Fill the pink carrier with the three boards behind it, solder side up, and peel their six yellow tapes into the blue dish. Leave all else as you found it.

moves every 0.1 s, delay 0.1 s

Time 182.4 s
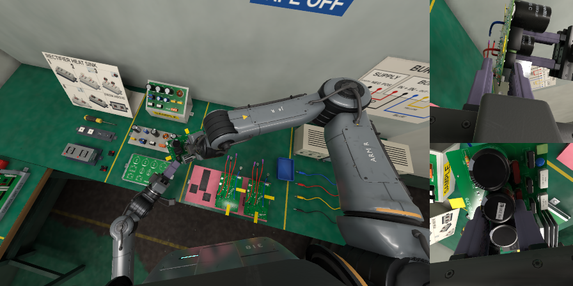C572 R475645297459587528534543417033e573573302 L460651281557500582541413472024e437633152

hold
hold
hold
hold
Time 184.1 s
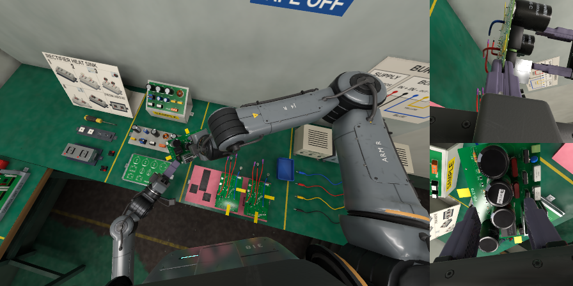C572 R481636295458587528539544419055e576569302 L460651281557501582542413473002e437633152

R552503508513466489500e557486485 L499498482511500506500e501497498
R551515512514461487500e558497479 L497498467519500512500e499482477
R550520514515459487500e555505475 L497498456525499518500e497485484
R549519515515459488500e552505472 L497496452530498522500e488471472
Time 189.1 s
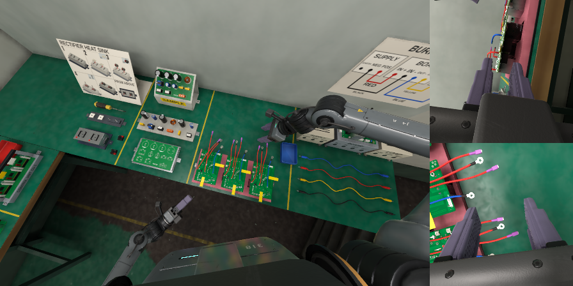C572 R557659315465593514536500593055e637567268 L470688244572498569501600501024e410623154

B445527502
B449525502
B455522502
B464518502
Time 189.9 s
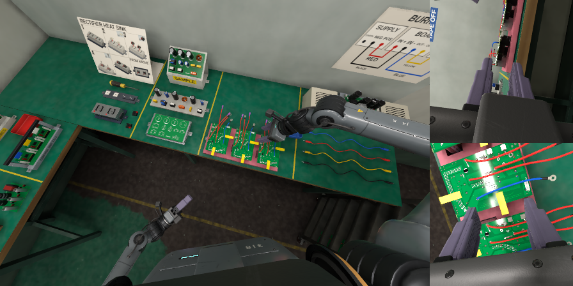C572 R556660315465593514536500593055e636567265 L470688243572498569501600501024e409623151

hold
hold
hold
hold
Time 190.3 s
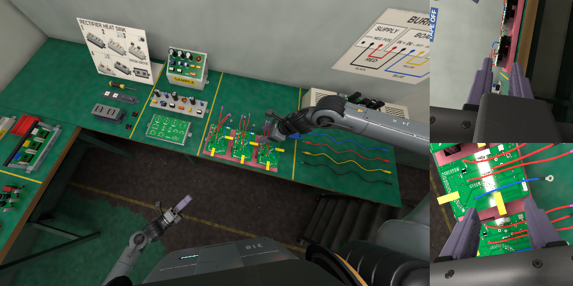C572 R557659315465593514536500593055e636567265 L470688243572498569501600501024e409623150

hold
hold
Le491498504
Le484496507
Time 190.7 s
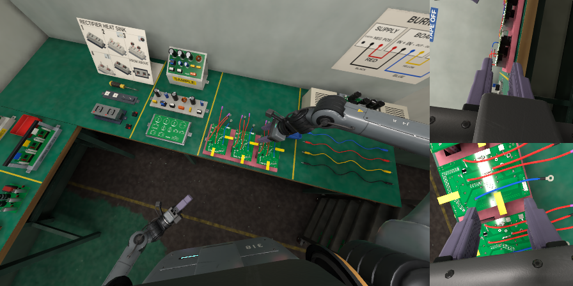C572 R557659315465593514536500593055e636567265 L470688244572498569501600501024e409623150

Le483495508
R502501500500500500472 L502500501e485496509
R514506496501499504500 L514500505e493503509
R529513491502497508500 L528500512e507511508
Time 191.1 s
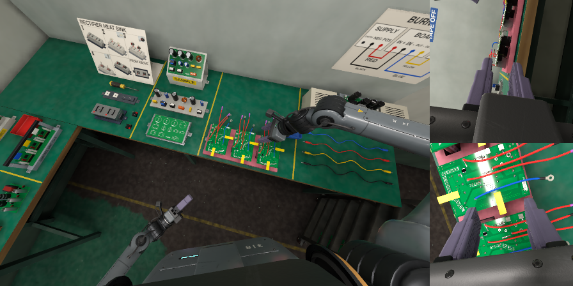C572 R557660315464592514536500593055e637567265 L471688244572498569501600501024e402622154

R544519485504495512500 L544500518500499500500
R553522483505494514500 L553500523
R556524482505494515500 L556500524
R553525484505495515500 L556500525499499501500
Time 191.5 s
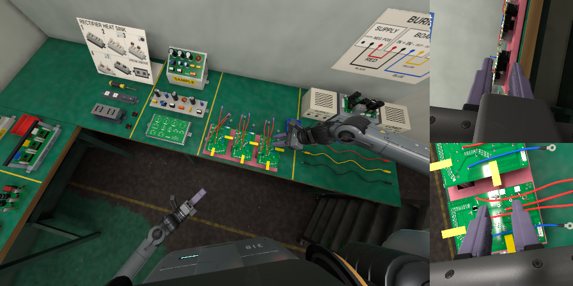C572 R577668309447583515529501596027e646569246 L491688253571498570501600502024e410629158

R537532489504497511500 L556500525
R519538494502498505500 L557500524
R505534498501499502500 L555500525
R501525500 L555500525499499501500
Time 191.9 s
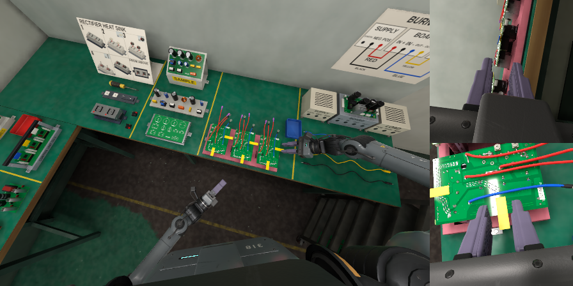C572 R591683305435574516524500597027e647572242 L516688264571499571501600501024e426639166

R501514500 L556500524
L556500524e546510524
L551500526
R499500500 L545499527
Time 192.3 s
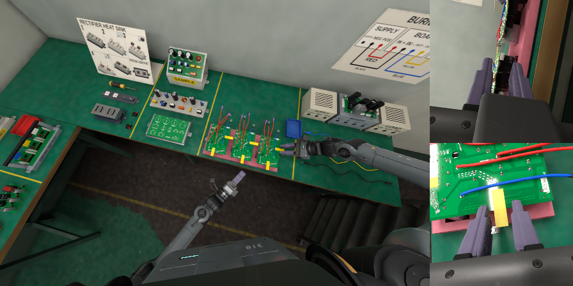C572 R591688305435574516524500597027e645574246 L541688275570499571500600500024e445645176

L535500526
L528500525
L522501522
L517500518
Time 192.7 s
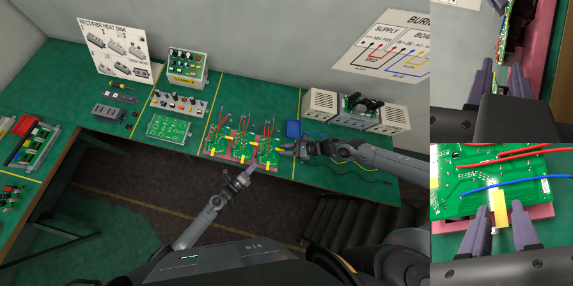C572 R591688305435574516524500597027e645574246 L556688286570500571500600500024e459647189

L510500510
hold
hold
L499500499500499500500
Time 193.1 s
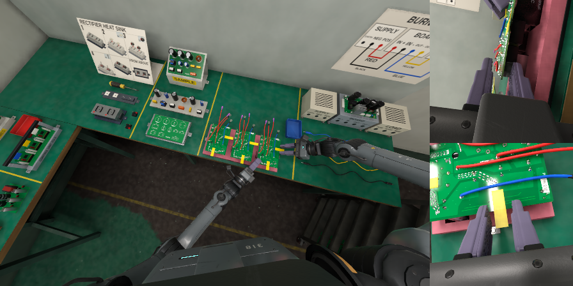C572 R591688305435574516524500597027e645574246 L559688290570500571500600500024e463646195

hold
hold
hold
hold
R500500500500500500472 L500500500500500500476
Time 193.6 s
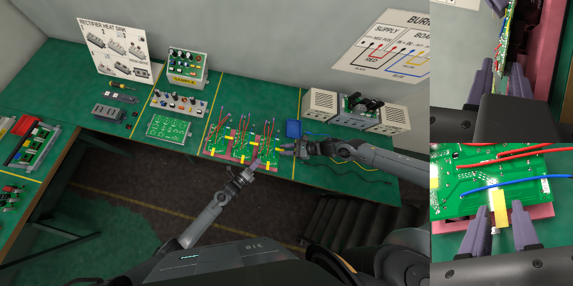C572 R591688305435574516524500597027e645574246 L559688290569500572500600500024e464646195

hold
hold
hold
hold
hold
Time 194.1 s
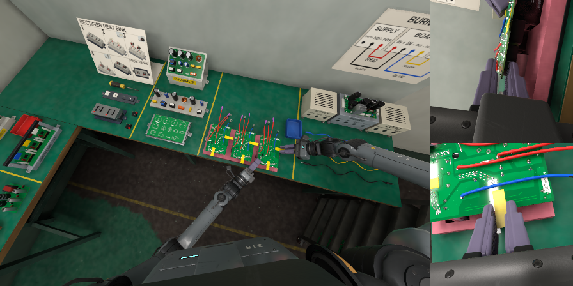C572 R591688305435574516524500597014e645574246 L559688290569500572500600500007e464646195

hold
hold
R500499500499500496500
R500498501497500489500
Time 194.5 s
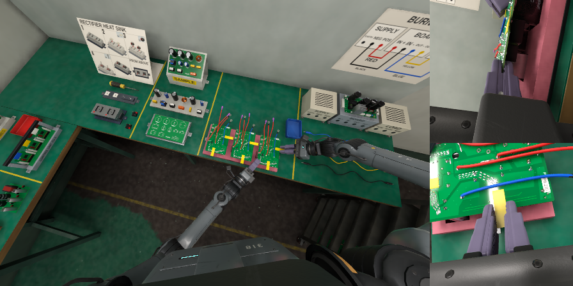C572 R591688305436575516524500597014e645574246 L559688290569500572500600500002e464646195

R500496501496500484500
R500494500496501482500
R500493500496501485500
R500495501498500493500
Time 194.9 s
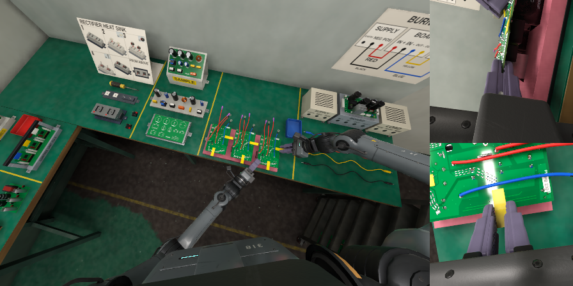C572 R591686304456589511524499597014e645572247 L559688290569499572501600500002e464646195

hold
hold
hold
hold
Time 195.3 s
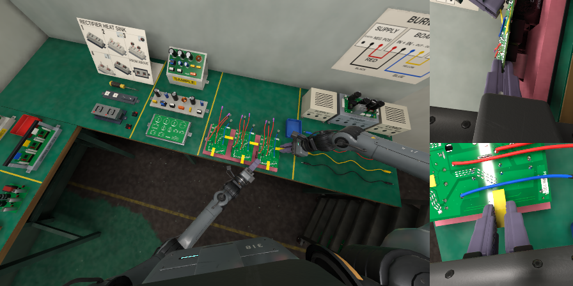C572 R591686305459591510524500597014e645572248 L559688290570500572500600500002e464646195

hold
R506489507
R514479516500500498500
R525479528499500495500e498492510
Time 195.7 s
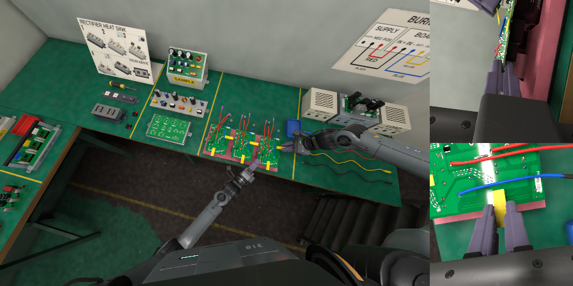C572 R593682307459591511524499597014e645571247 L559688290570500572500600500002e464646195

R533486537497500492500
R538492544497500490500
R539500544497500489500
R538508541497500489500
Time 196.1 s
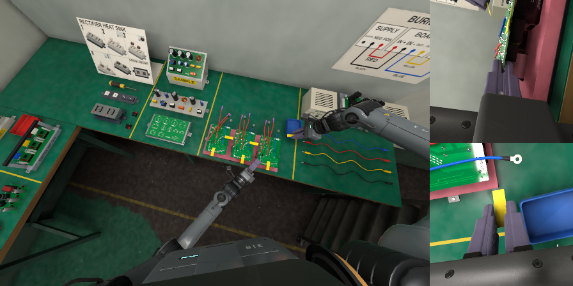C572 R607677324471595507524500597014e642568255 L559688290569500572500600500002e463646194

R534517537498500490500
R523529526499500493500
R512537513499500496500
R505536504
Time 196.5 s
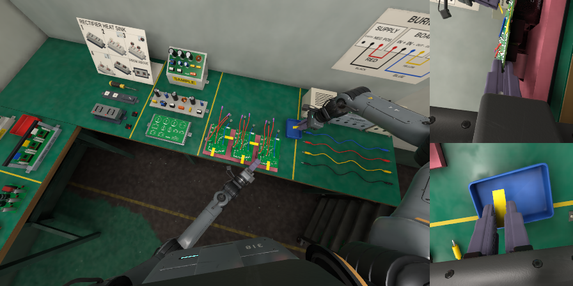C572 R620686337482598504524500597014e631572271 L559688290570500572500600500002e463646194

R501527500 L500500500
R500514499
R500505500
hold
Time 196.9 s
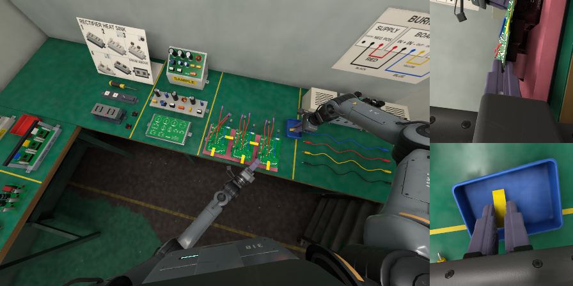C572 R620695338483598504524500597014e626579276 L559688290570500572500600500002e464646195

hold
R500500500500500500514
hold
hold
hold
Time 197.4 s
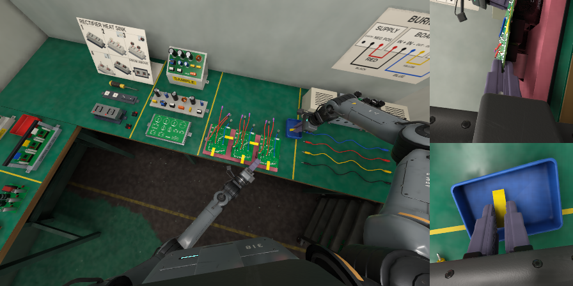C572 R620695338483598504524500597020e626579276 L559688290570500572500600500002e463646195

hold
hold
R500497499
R499484499
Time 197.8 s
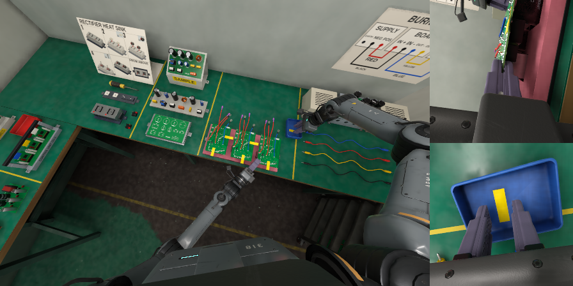C572 R620695338483598504524500597028e626579276 L559688290570500572500600500002e463646195

R497471496500503500500
R486465484499513499500
R475468470497522498500
R467480461496529498500
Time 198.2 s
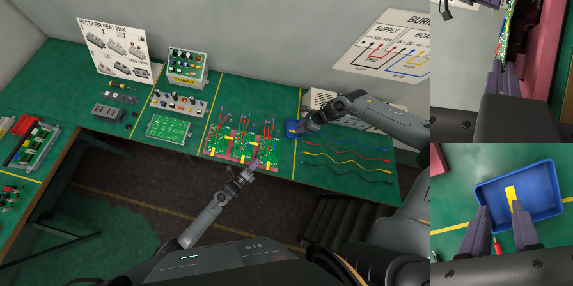C572 R616683333485599505537501593028e632572270 L559688290570500572500600500002e463646194

R462492456496533498500
R460498454496535498500
R459498454497535498500e508498486
R460497454498535499500e503499493
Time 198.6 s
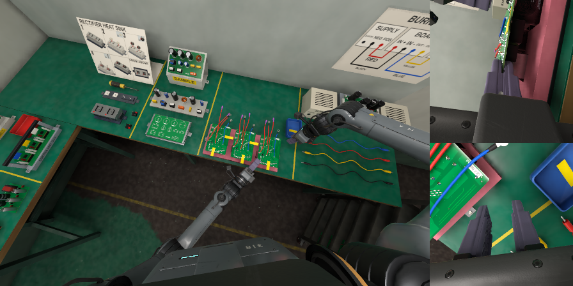C572 R600679314491599506577503563028e640570258 L559688290569500572500600500002e464646195

R460497454499536499500
R461498453499536499500
R461498454499535499500
R461500456500534499500
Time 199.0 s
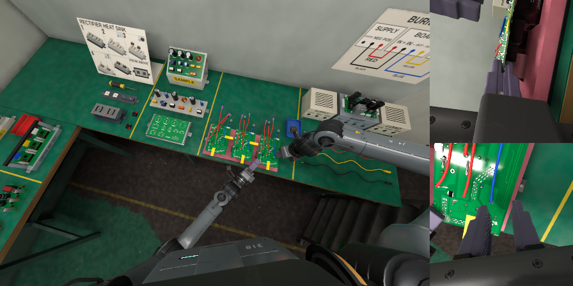C572 R583678293497600508599501515028e641571256 L559688290569500572500600500002e464646195

R465505460500532499500
R478518474500521499500
R491530489500509500500e486514515
R498529497e492511507
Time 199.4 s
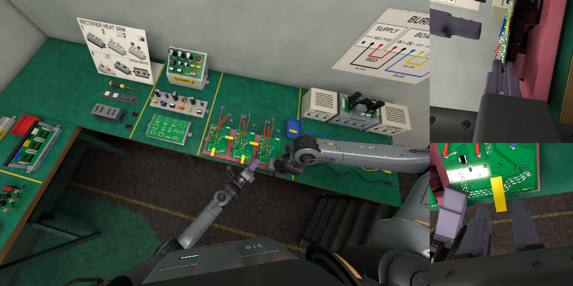C572 R570683279502600509597500478028e635577265 L559688290570500572500600500002e464646195

R500521500
R501511500
hold
hold
